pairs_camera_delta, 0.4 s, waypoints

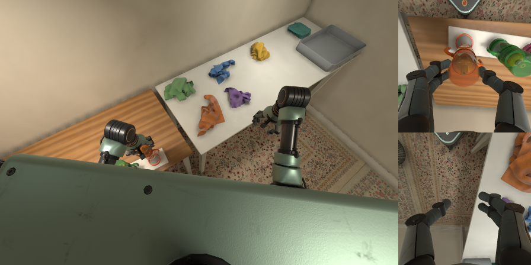R 295 -27 704, -1 36 93, -69 -68 25, 51, tips 0 -35 145, 12 34 146, -12 34 146. L -264 77 719, -4 33 94, -84 50 -21, 46, tips 0 32 144, 12 -32 146, -12 -32 146. Base. Camera 874, 0 -42 -91

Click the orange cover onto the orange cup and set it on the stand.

R: position x=+0 y=-1 z=+1 grip=+1 thumb thumb_x=+0 thumb_y=+0 thumb_z=+0 index index_x=+0 index_y=+0 index_z=+0 middle middle_x=+0 middle_y=+0 middle_z=+0 | L: position x=+19 y=+20 z=-2 rotation rx=+1.3 ry=-6.0 rz=-13.7 grip=-16 thumb thumb_x=+0 thumb_y=-38 thumb_z=-16 index index_x=+0 index_y=+31 index_z=-10 middle middle_x=+0 middle_y=+31 middle_z=-10 | base forward=+0 left=+0 turn_left=+0.0
